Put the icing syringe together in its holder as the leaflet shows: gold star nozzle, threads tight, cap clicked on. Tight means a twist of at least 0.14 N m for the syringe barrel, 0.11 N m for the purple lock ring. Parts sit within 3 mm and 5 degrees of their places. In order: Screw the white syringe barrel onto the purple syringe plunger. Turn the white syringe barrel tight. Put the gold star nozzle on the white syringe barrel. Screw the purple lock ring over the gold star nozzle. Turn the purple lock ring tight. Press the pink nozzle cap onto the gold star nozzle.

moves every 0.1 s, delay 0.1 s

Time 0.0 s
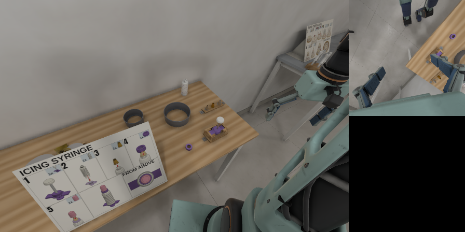C548 R602599335500600500401500515138e547499274

hold
B501498504
B505494513
B509489526
B514484539
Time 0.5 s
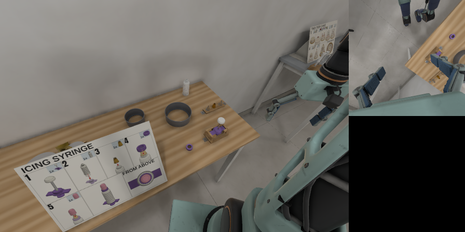C548 R602599335500600500401500515138e547499275

B518479550
B522475560
B525472568
B528470573
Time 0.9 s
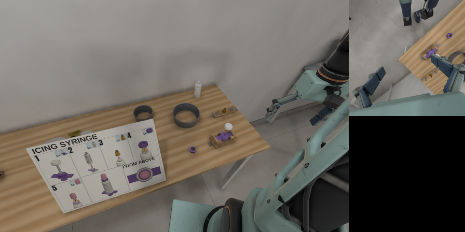C548 R602599335500600500401500515138e547499275

B529469576
B528469576
B527470574
B525472569
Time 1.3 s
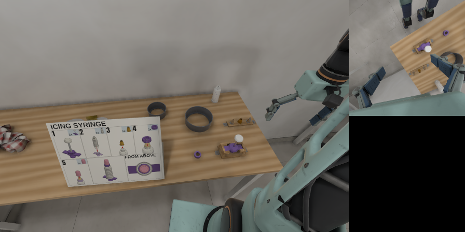C548 R602599335500600500401500515138e545499273

B523475563
B520479553
B516482543
B511487531
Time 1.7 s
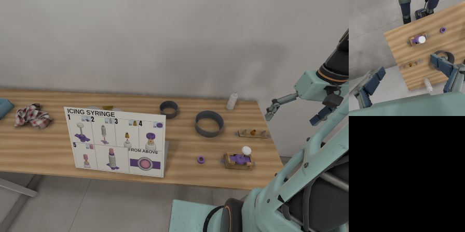C548 R602599335500600500401500515138e547499274

B506493517
hold
hold
hold
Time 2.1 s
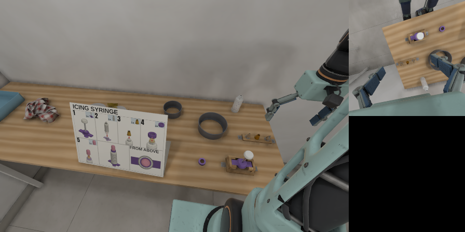C548 R602599335500600500401500515138e547499275

hold
hold
R499504513500499500460
R498509528500496500460
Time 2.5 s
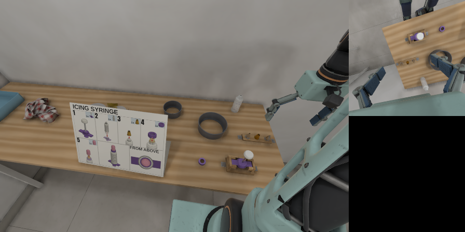C548 R602599337500600500401500515136e547499277

R497515543500488500460
R498518552500480500460
R497519556500474500460
R497519558501470500467
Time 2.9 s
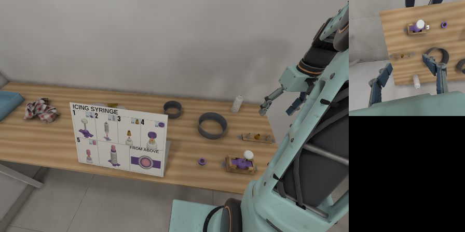C548 R602605355500600499400500493092e550503289

R497519557501469500500
R497519557501469500500
R497519558501468500500
R497519558502468500500
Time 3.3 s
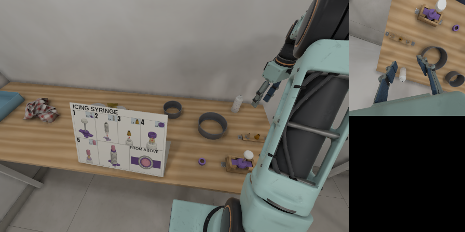C548 R600615383500600498417499444066e558518312

R497519557502469499500
R498519556502469499500
R497523555502473500500
R498526550501479500500
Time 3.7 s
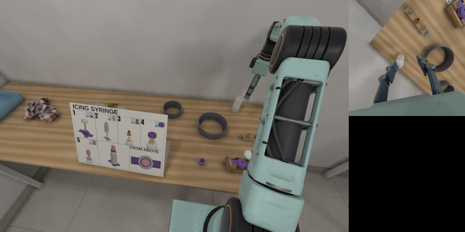C548 R599623407500600499449499414066e564538329

R499526533501487500500
R499524517501494500500
R501513506
R501504502
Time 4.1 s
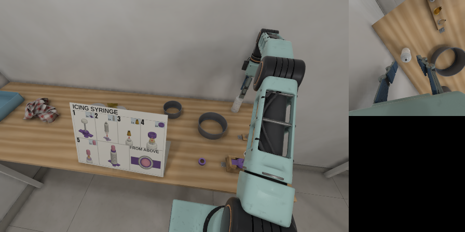C548 R598632416500600499460499408066e566553336

hold
hold
R500512500501500499500
R500526500
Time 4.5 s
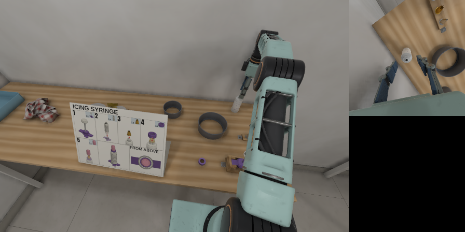C548 R598634417500600500460500408066e566553336

R500535500
R501535501
R500526500
R500516499501500500460
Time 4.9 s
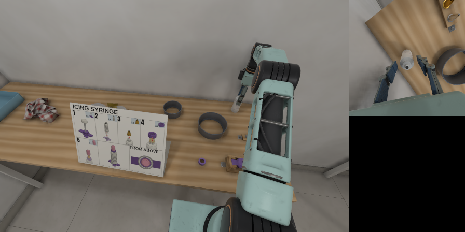C548 R599647417501600500460500408066e567557337

R500507500501500500460
R500502500500500500460
R500500500500500500460
R500500500500500500460
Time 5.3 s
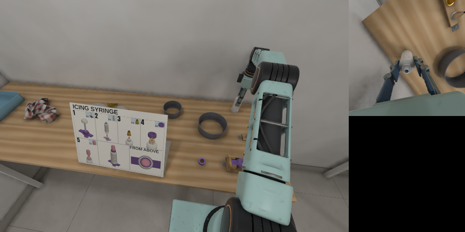C548 R598650417501600501460501408044e567558337

R500500500500500500490
R500498500500500500490
R500486500500500500490
R500472499
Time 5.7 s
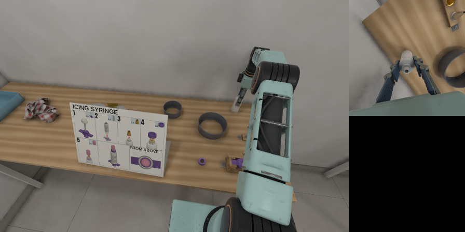C548 R598648417501600501460501408043e567557337

R499456496
R497448492
R494456485
R493473481
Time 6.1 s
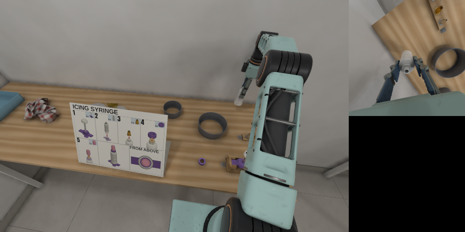C548 R598630414501600501460501408043e566548334

R495488487e492481491
R498496495
hold
hold
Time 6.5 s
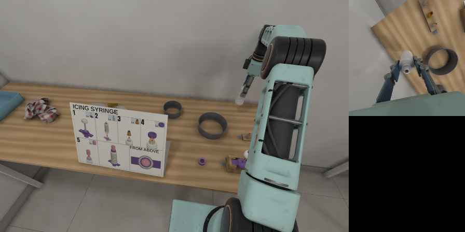C548 R596625410501600501460501408043e563539329

B499501500
B492504500
R500500500 B479509501
B465515503
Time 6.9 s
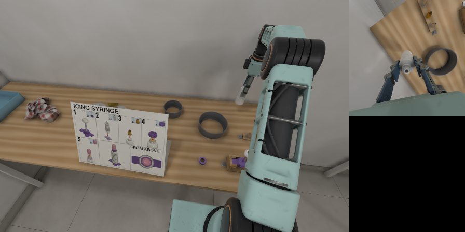C548 R596626409500600500460500408043e563539330

B454520504
B449523504
B451522503
B457519503
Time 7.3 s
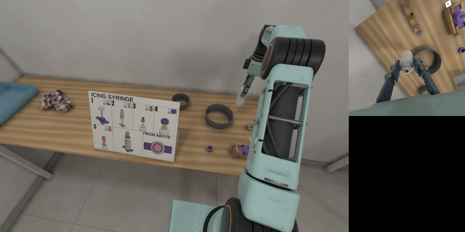C548 R596625410501600501460501408043e565539332

B468514502
B483507501
hold
hold
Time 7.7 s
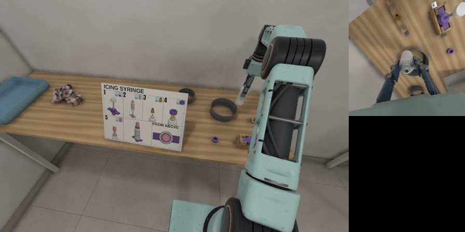C548 R596625410501600501460501408043e563539330

hold
hold
hold
hold
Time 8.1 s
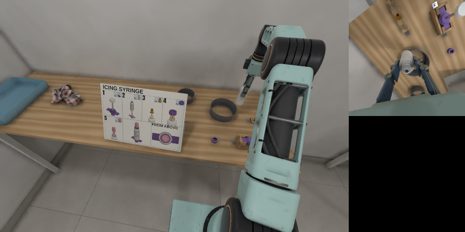C548 R596625410500600501460501408043e563539330

R501496489500498500500
R502492476500494500500
R503485462500482500500
R504482452500470500500
